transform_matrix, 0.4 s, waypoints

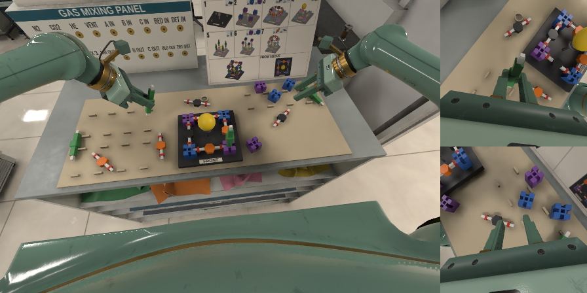R 520 -314 973, 20 53 -82, 94 -35 0, 37. L 510 169 998, 21 -44 -87, -90 -43 -1, 21. Base. Camera 119 -7 1390, 48 -5 -88, -11 -99 0
right matrix: 0.288 0.936 0.201 0.520 0.770 -0.351 0.533 -0.314 0.570 0.001 -0.822 0.973; gripper: 0.037
left matrix: 0.368 -0.905 0.214 0.510 -0.790 -0.426 -0.442 0.169 0.491 -0.006 -0.871 0.998; gripper: 0.021
base: 0.000 0.000 0.000

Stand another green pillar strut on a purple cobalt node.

right matrix: 0.601 0.675 0.428 0.552 0.556 -0.738 0.382 -0.381 0.574 0.009 -0.819 0.955
left matrix: 0.178 -0.971 0.159 0.501 -0.707 -0.239 -0.665 0.119 0.684 0.006 -0.729 1.006; gripper: 0.000
